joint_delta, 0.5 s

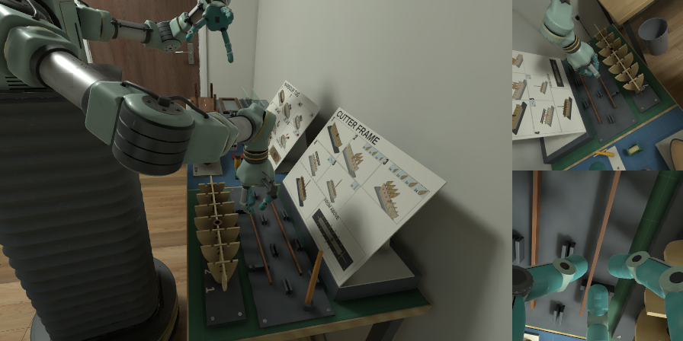R joints 65 56 -83 98 98 -88 -85, 490 -330 904, 7 4 -100, -90 44 -5, 20, tips 0 -18 147, 16 9 146, -16 9 146. L joints 75 31 -45 92 -91 101 -165, 477 28 1272, -23 -83 -50, -96 28 -3, 142, tips 0 82 147, 71 -41 147, -71 -41 147. Torso joints 476. Base. Camera 249 -878 1367, 34 79 -51, 93 -36 7

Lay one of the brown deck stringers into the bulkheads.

R467455492430485499311501t500500500i500500500m499500501 L500500500501500500501500 B500500500
